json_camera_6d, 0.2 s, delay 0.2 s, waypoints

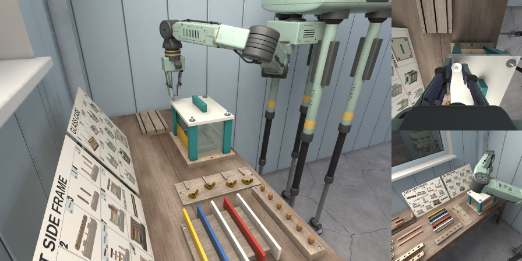R -90 -164 1005, 1 89 45, 94 -16 31, 21. Base. Camera 1252, -1 -89 -45
{"arm": {"position": [-0.090, -0.164, 1.005], "rotation": [-0.347, -0.421, 0.838, 0.938, -0.165, 0.306], "gripper": 0.021}, "base": [0.000, 0.000, 0.000]}

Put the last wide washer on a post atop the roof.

{"arm": {"position": [-0.089, -0.155, 1.008], "rotation": [-0.347, -0.422, 0.838, 0.938, -0.166, 0.305], "gripper": 0.000}, "base": [0.000, 0.000, 0.000]}
